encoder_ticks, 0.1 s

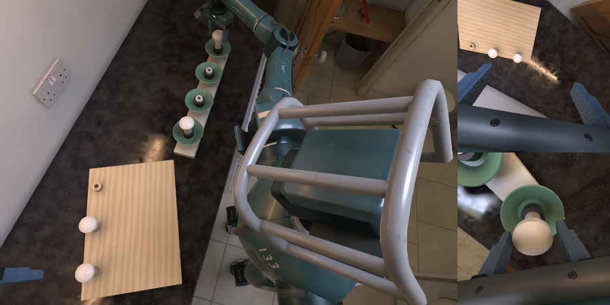R joints 111 113 -99 60 -104 95 -94, 113 -777 140, -2 -2 -100, 66 -75 0, 60. L joints 152 5 -135 51 -24 110 -148, 447 102 546, 0 0 -100, 0 100 0, 110. Torso joints 492. Base. Camera 227 49 903, -11 -38 -92, -99 12 7
3316,3336,919,2729,862,3127,973,60,3778,2102,515,2627,1774,3297,363,110,492,0,0,2048

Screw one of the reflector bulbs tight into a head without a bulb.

3314,3336,921,2728,866,3126,688,60,3778,2103,515,2628,1774,3296,363,110,493,0,0,2048
